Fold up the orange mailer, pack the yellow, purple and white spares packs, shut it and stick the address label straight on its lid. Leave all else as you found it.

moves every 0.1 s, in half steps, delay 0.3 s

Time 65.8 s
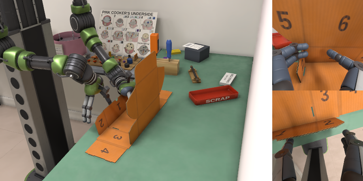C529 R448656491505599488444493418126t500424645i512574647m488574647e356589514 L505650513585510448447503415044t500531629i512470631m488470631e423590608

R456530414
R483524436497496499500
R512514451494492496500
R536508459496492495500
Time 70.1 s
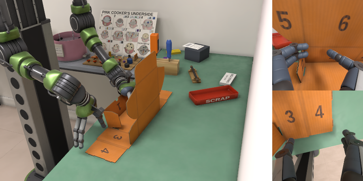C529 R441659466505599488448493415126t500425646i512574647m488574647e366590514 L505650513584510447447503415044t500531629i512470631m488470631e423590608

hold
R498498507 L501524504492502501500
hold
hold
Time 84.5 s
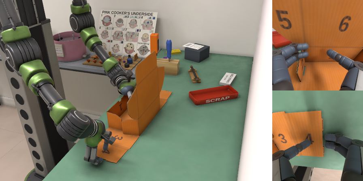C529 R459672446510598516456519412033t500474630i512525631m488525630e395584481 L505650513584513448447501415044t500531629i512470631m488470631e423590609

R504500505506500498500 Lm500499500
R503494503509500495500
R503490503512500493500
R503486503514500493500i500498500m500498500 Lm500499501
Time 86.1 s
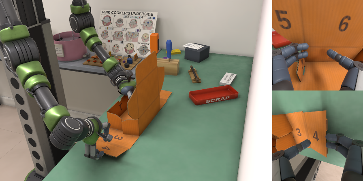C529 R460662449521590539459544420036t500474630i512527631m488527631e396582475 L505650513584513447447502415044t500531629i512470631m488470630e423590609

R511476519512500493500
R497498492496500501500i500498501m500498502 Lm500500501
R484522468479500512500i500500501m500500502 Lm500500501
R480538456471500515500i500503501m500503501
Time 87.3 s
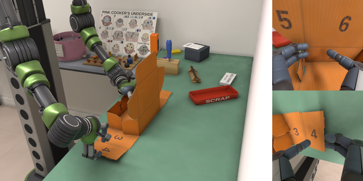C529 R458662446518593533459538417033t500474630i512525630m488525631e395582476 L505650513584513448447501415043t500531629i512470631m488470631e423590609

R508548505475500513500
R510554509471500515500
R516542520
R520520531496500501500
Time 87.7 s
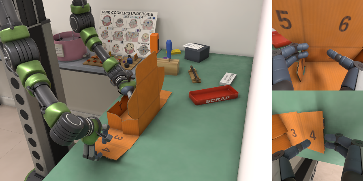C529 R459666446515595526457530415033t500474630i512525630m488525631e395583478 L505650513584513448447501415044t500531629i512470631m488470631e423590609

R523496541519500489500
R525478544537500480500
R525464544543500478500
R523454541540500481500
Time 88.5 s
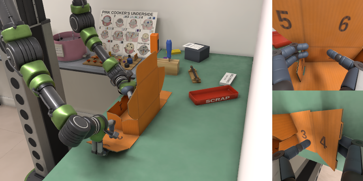C529 R465664458523587543461549422034t500474630i512526631m488525631e397582478 L505650513584513448447502415044t500531629i512470631m488470631e423590609

R523444547505500496500
R525442551496500495500
R525440553488500491500i500497500m500498500 Lm500501499
R527436556484500486500i500497499
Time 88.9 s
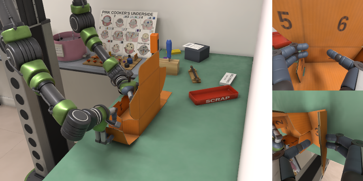C529 R469654465527583550463556426035t500474630i512527631m488527631e395584483 L505650512584512447447502415044t500531629i512470631m488469632e423590609

R529436562482500479500m500498500
R531438568480500475500i500498499m500498500
R535446573483500476500
R537458578489500481500i500499500m500498499
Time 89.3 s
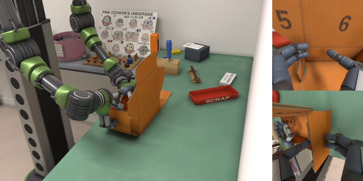C529 R473643473532584543467552422034t500474630i512525631m488525631e388588493 L505650513584513448447501415044t500531629i512470631m488470630e423590609

R538478586493500488500i500501500
R537500591497500492500
R533530586
R526556571
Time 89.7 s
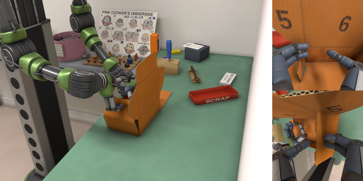C529 R479636486542583536473549417033t500474630i512524630m488525630e381590501 L505650513584513448447501415043t500531629i512470631m488470630e423590609

R516568551
R508564533
R504544518m500500501
R503520508m500501501
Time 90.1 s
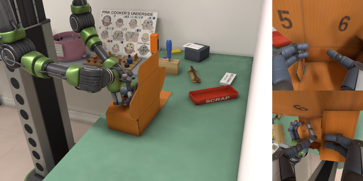C529 R483642499543583535474549417033t500474630i512525630m488524630e380590504 L505650513584513448447501415044t500531629i512470631m488470630e423590609

R508490493 Lm500500501
R510464475m500502501
R495442446
R475430418m500502501
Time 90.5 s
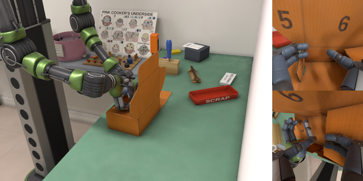C529 R484647501543583535474549417033t500474630i512525630m488523630e380590504 L505650513584513448447501415044t500531629i512470631m488470630e423590609

R454438391500502500500m500502501
R442454376496502501500m500501500
R435480368495502504500
R435500366493502505500
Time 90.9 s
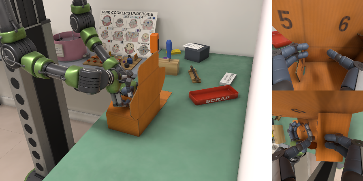C529 R481636489544583535474549417034t500474630i512525630m488525631e381590502 L505650513584513448447501415044t500531629i512470631m488470631e423590609

R436522370491502505500
R439534378491502505500
R450538397491502505500
R461534423
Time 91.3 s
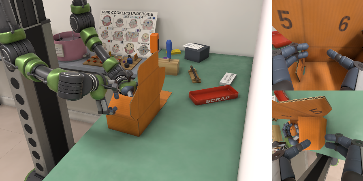C529 R469635467543584532472546416034t500474630i512525630m488526631e382590497 L505650513584513448447501415044t500531629i512470631m488470631e423590609

R479524454
R492512477
hold
hold
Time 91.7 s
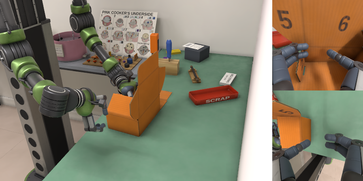C529 R462640452542586529470543415034t500474630i512525630m488526631e384588491 L505650513584513448447501415044t500531629i512470631m488470631e423590609

hold
R514502522498500501500
R527504550
R544506586498500501500
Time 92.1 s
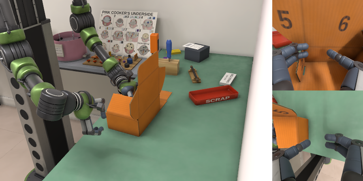C529 R461641451542586528470543415034t500474630i512525630m488526631e384588490 L505650513584513448447501415044t500531629i512470631m488470631e423590609

R558510613498500501500
R561514621
R558520613498502501500
R547532594496502501500
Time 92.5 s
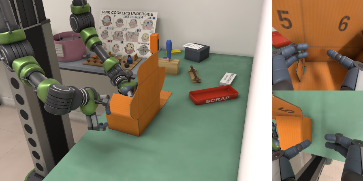C529 R467641463541587527470541414034t500474630i512525630m488526631e382589496 L505650513584513448447501415044t500531629i512470631m488470631e423590609

R537546572492502503500
R526558548485504505500
R520564531477508506500 Lm500501500
R514564516466512506500t500498500
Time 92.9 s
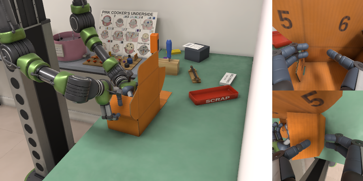C529 R475646480540588525469539413034t500474630i512525630m488526631e380590502 L505650513584513448447501415044t500531629i512470631m488470631e423590609

R513560508458514502500
R515556499454514497500t500498501
R513554495455514493500
R514552493460512489500
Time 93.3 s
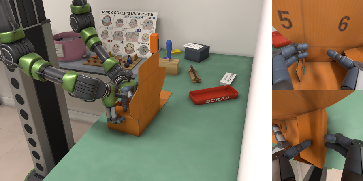C529 R478656483538592507463523410034t500474629i512525630m488526631e377590505 L505650513584513448447501415044t500531629i512470631m488470631e423590609

R511548494468512488500
R509534495480508490500t500501500
R506518498489504493500 L498526505
hold
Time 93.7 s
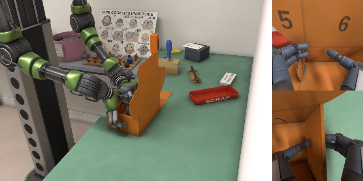C529 R480665482542589482456503410036t500472630i512525630m488526631e373591507 L505650513584513448447501415043t500531629i512470631m488470631e423590609

Rt500502500
hold
hold
Rm500499500 Lm500499500
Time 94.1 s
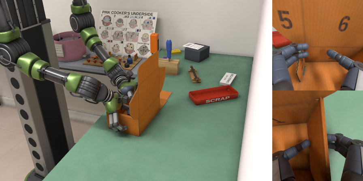C529 R481667482545587477455500411035t500473630i512525630m488526631e372591508 L505650513584513448447501415043t500531629i512470631m488470631e423590609

R501502497i500495500m500495500 Lm500499500
R501502496502498499500
Rt500500499i500495500m500495500
R501502496502498499500i500501500m500495500 Lm500501500
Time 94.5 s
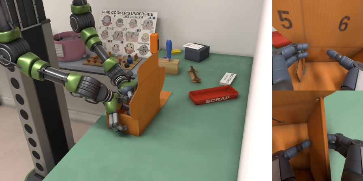C529 R481667482545587477455500411033t500474630i512524630m488524631e372591508 L505650513584513448447501415044t500531629i512470631m488470631e423590609

R501502496502498499500i500500501m500499500
R499502496504498499500t500504499i500498499m500499499
R499502496t500507498i500496499m500498499
R498500494504498499500t500508497i500496498m500497498
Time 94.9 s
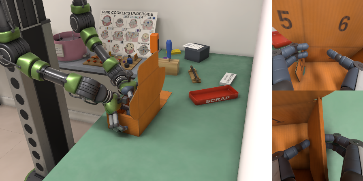C529 R480667481545587479456501410031t500473629i512522631m488520631e372591508 L505650513584513448447501415044t500531629i512470631m488469630e423590609

hold
R501502496t500505498i500497499m500497499
R501506496502500499500
R501512496i500498500m500498500
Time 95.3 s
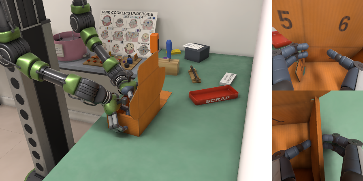C529 R480667481546587481457503410023t500478628i512518629m488518629e372591508 L505650513584513448447501415044t500531629i512470631m488470630e423590609

R501518497t500505499i500498500m500498500 Lm500501500
R499522498 Lm500501501
R499526498i500498500m500498500
R499530498
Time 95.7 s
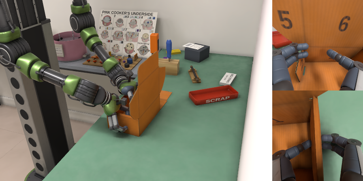C529 R480668480547586482457504410020t500479627i512516629m488516629e373591508 L505650513584513448447501415044t500531629i512470631m488470630e423590609

R499536498i500498500m500497500 Lm500501500
R499542498t500503500i500498500
R499542498499498498500t500503499
R501538497t500503499i500497499m500497499
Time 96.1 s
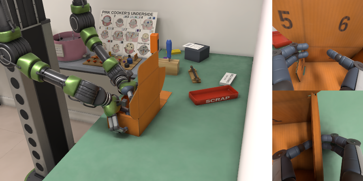C529 R480669480546587482456504410017t500481627i512515629m488515629e374591507 L505650513584513448447501415044t500531629i512470631m488470631e423590608

R501524497
R501510497m500497499
R504506499t500502500i500497500
hold
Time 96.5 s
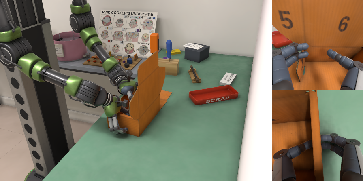C529 R479670480543588482456503410014t500483627i512515629m488515629e375591507 L505650513584513448447501415043t500531629i512470631m488470631e423590608

Rm500496499
Rt500502499i500496499
hold
R502510499t500503499
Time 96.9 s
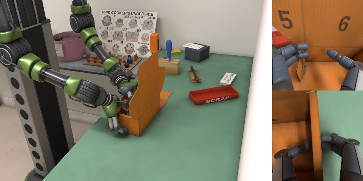C529 R479669480544588482456503410013t500484627i512514630m488514630e374591507 L505650513584513448447501415043t500531629i512470631m488471631e423591609

Rt500504498i500494497m500494498
R502508499499500496500t500510494i500489494m500489495 Lm500500499
R502506499497500497500t500516489i500485491m500485491
R502504499495502498500t500513491i500485491m500485491
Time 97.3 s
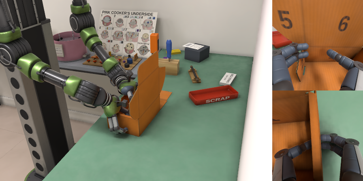C529 R479669480545588482456504410011t500485627i512514630m488514630e374591507 L505650513584513448447501415043t500531629i512470631m488471631e423590609

R503502501t500513492i500484491m500484491
R503502501495502498500 Lm500500501
Rm500484491
Rt500514491
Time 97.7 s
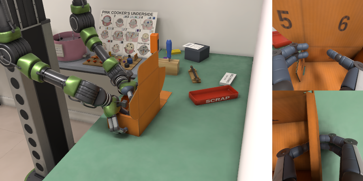C529 R479669480544588480456502410004t500490625i512511629m488511629e373591507 L505650513584513448447501415043t500531629i512470631m488470630e423590609

Lm500500501
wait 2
R505502502496502499500t500511494i500487492m500487492
R504500501494502500500t500508496i500489493m500489493
R504500501492504501500t500506498i500490494m500490494
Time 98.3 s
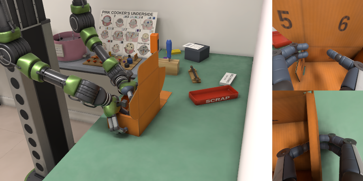C529 R479669479544588480455501411004t500489625i512510630m488510630e373591507 L505650513584513448447501415044t500531629i512470631m488470631e423590609

R504500501489506500500t500505498i500491494m500492494
R504510501t500505499i500492495m500493496
R504520501t500504499i500493496
R504530501496502499500
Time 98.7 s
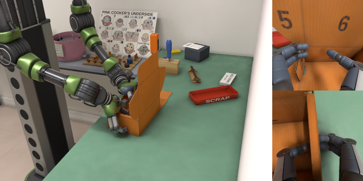C529 R479669479542588477454499411004t500489626i512510630m488510630e373591508 L505650513584513448447502415044t500531629i512470631m488470631e423590609

R503538501t500505497i500495497m500495497
R503540501 Lm500501500
Rt500504498
hold
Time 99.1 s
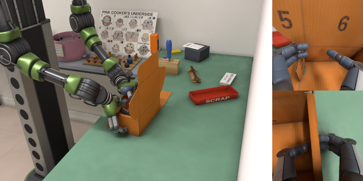C529 R479669479542587476453498412004t500488627i512510630m488510630e374590507 L505650513584513447447501415044t500531629i512470631m488469631e423590609

hold
R503528501
R503518501493502498500i500496498 Lm500501499
R504508501
R504500501491504499500
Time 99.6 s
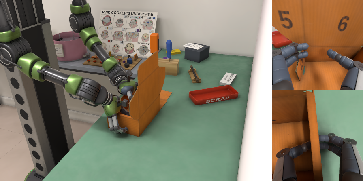C529 R479669479541588476453498412004t500488626i512510629m488510629e374591507 L505650513584513448447501415044t500531629i512470631m488470631e423590608

R504508501 Lm500501500
R505518502
R503530501
R503538501
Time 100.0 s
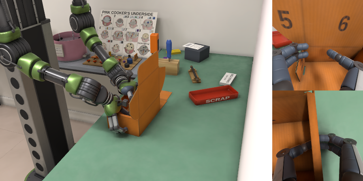C529 R479669479540588474453496412005t500488627i512510630m488510630e373591508 L505650513584513448447501415043t500531629i512470631m488470630e423591609

R503538501
R503538501
hold
Lm500500501
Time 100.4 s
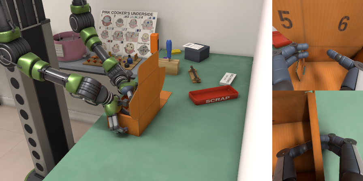C529 R479669479540588474452495412004t500489626i512510629m488510630e374591507 L505650513584513448447501415043t500531629i512470631m488470630e423590609

R503536501496500495500
hold
hold
hold
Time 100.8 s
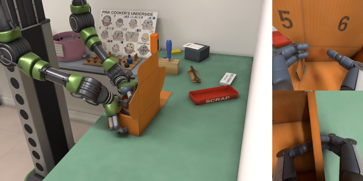C529 R479670479539588474452495412004t500489626i512510629m488510629e374591507 L505650513584513448447501415044t500531629i512470631m488470631e423590609

R503538501t500503500i500495499m500495499
R503540501t500502500i500496499m500496499
R503542501
R503544501t500501500i500497499 Lm500500499
Rm500497499
hold
Rt500501500
hold
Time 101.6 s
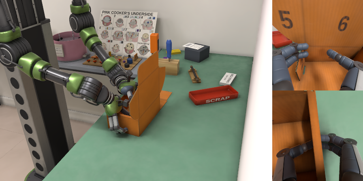C529 R479670479539588473452495413005t500488627i512511629m488511630e375591507 L505650513584513448447501415044t500531629i512470631m488470631e423590608

hold
Ri500496499
Rt500500501
hold
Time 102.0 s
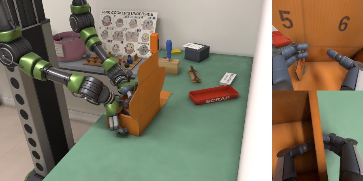C529 R479671480537588472451493413006t500489627i512512630m488512630e375591507 L505650513584513448447501415044t500531629i512470631m488470630e423590609

R497530499t500502499i500494498m500494498 Lm500500501
R497518499t500507496i500491496m500490496
R497506499t500510493i500488494m500487494
R497494499504492488500i500488494
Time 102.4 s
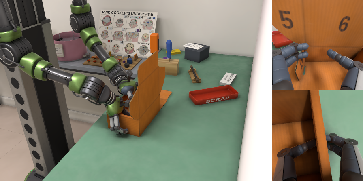C529 R480671479537588470450491414007t500489627i512512630m488513630e375591507 L505650513585513448448501415044t500531629i512470631m488470630e423590609

R496486499i500488494
R497486499m500487493
R497488499505492490500i500488493
R500496500
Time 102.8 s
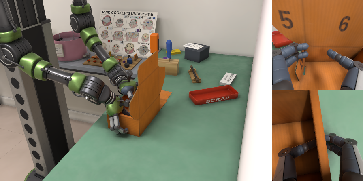C529 R479670479537588470450491414004t500491626i512511631m488512631e374591507 L505650513585513448448501415044t500531629i512470631m488470630e423591609

R500502500
Lm500500501
hold
hold
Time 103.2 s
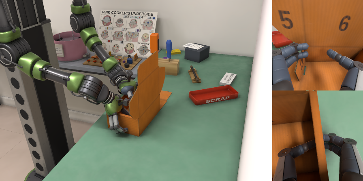C529 R479670479539587471451493413004t500491626i512511631m488511632e373591508 L505650513584513448448501415044t500531629i512470631m488470630e423590609

R502496499505494492500
R502492499507492491500t500506496i500489493m500489493
R502490499509492490500t500506497
R502486499509492490500t500505497i500490493m500490493
Ri500490494
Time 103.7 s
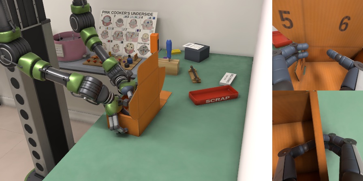C529 R479670479539588472451494413004t500491626i512511632m488511632e373591508 L505650513584513448447501415044t500531629i512470631m488470630e423590609

R502494499502496495500i500491494m500491494
Ri500492495
Rt500503498i500494496m500494496
R503504501499500498500
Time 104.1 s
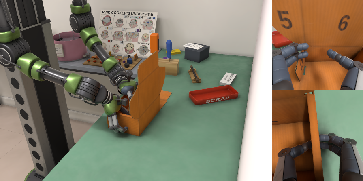C529 R479668479542587476453498412004t500489628i512511631m488511631e372591508 L505650513584514448447501415044t500531629i512470631m488470631e423590609

R503510501
R503514501
R503516501t500504497
Rt500505497i500493496m500493496
Rt500506497
